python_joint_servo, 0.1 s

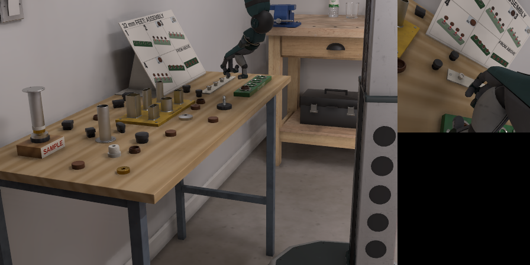R joints 36 87 112 -56 3, 375 -205 61, 2 2 -100, 79 -61 0, 25, tips 16 19 106, 16 75 108, 6 44 74. Torso joints 971. Base. Camera 108 1684 504, 20 -93 -32, -98 -20 -4
arm.servo_j([0.621, 1.516, 1.957, -0.979, 0.048])
arm.gripper.move(0.025)
arm.move_thumb(0.016, 0.019, 0.106)
arm.move_index(0.016, 0.075, 0.108)
arm.move_middle(0.006, 0.044, 0.074)
torso.move(0.971)
base.move(0.000, 0.000, 0.000)

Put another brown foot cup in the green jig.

arm.servo_j([0.499, 1.508, 1.933, -0.953, 0.177])
arm.gripper.move(0.026)
